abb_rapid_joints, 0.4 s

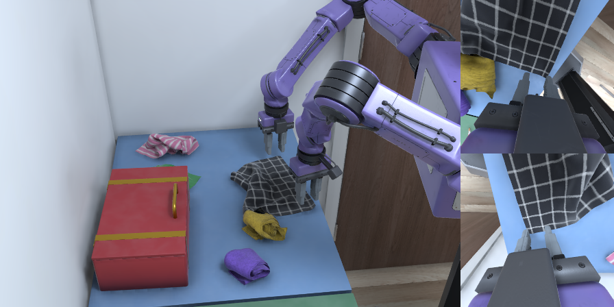R joints 121 53 32 110 -64 -64 -51, 456 -292 51, 0 1 -100, 92 40 0, 32. L joints 117 -11 50 100 -48 -52 40, 363 -75 50, 0 0 -100, -88 -48 0, 32. Torso joints 739. Base. Camera 435 950 890, 10 -82 -57, -99 -11 -2
T_ROB_R: MoveAbsJ [121.4,52.8,32.0,110.4,-63.8,-63.7,-51.2], vmax, fine, tool0;
T_ROB_R: g_MoveTo 31.5;
T_ROB_L: MoveAbsJ [117.1,-10.5,49.6,99.6,-47.8,-52.4,40.2], vmax, fine, tool0;
T_ROB_L: g_MoveTo 31.9;
Set_torso [738.6];
Set_base [0.0,0.0,0.0];

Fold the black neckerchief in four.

T_ROB_R: MoveAbsJ [120.8,53.4,31.9,110.8,-65.9,-63.4,-51.1], vmax, fine, tool0;
T_ROB_L: MoveAbsJ [116.3,-11.1,49.9,99.4,-49.1,-52.7,37.8], vmax, fine, tool0;
